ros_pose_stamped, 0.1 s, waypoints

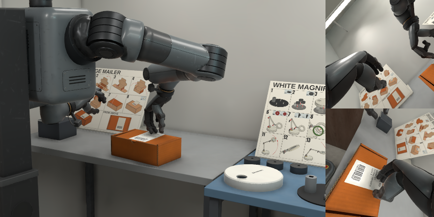R 528 -23 98, -2 -22 -98, 24 95 -22, 32, tips 17 22 123, 26 71 124, 6 71 125, -13 40 67. L 428 174 178, 86 17 -48, -50 14 -85, 26, tips 16 -25 124, 25 -68 125, 6 -68 125, -13 -41 66. Base. Camera -765 -1060 494, 77 60 -19, 62 -79 1
right_pose: {position: {x: 0.5281, y: -0.0230, z: 0.0978}, orientation: {x: 0.120, y: 0.987, z: -0.109, w: 0.002}}
right_gripper: {position: 0.0318}
right_thumb: {thumb_x: 0.0167, thumb_y: 0.0225, thumb_z: 0.1233}
right_index: {index_x: 0.0257, index_y: 0.0710, index_z: 0.1245}
right_middle: {middle_x: 0.0056, middle_y: 0.0706, middle_z: 0.1247}
right_ring: {ring_x: -0.0131, ring_y: 0.0403, ring_z: 0.0668}
left_pose: {position: {x: 0.4282, y: 0.1735, z: 0.1785}, orientation: {x: -0.596, y: 0.620, z: -0.277, w: 0.429}}
left_gripper: {position: 0.0264}
left_thumb: {thumb_x: 0.0164, thumb_y: -0.0251, thumb_z: 0.1238}
left_index: {index_x: 0.0254, index_y: -0.0680, index_z: 0.1249}
left_middle: {middle_x: 0.0056, middle_y: -0.0681, middle_z: 0.1248}
left_ring: {ring_x: -0.0131, ring_y: -0.0406, ring_z: 0.0665}
base: {forward: 0.0000, left: 0.0000, turn_left: 0.000}

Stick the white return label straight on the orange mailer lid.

right_pose: {position: {x: 0.5292, y: -0.0235, z: 0.0821}, orientation: {x: 0.120, y: 0.987, z: -0.109, w: 0.004}}
right_gripper: {position: 0.0317}
right_thumb: {thumb_x: 0.0168, thumb_y: 0.0226, thumb_z: 0.1233}
right_index: {index_x: 0.0256, index_y: 0.0718, index_z: 0.1249}
right_middle: {middle_x: 0.0056, middle_y: 0.0709, middle_z: 0.1248}
right_ring: {ring_x: -0.0131, ring_y: 0.0403, ring_z: 0.0674}
left_pose: {position: {x: 0.4275, y: 0.1729, z: 0.1786}, orientation: {x: -0.597, y: 0.619, z: -0.276, w: 0.429}}
left_gripper: {position: 0.0266}
left_thumb: {thumb_x: 0.0164, thumb_y: -0.0247, thumb_z: 0.1238}
left_index: {index_x: 0.0257, index_y: -0.0675, index_z: 0.1249}
left_middle: {middle_x: 0.0056, middle_y: -0.0683, middle_z: 0.1248}
left_ring: {ring_x: -0.0133, ring_y: -0.0406, ring_z: 0.0666}
base: {forward: -0.0002, left: 0.0000, turn_left: 0.000}
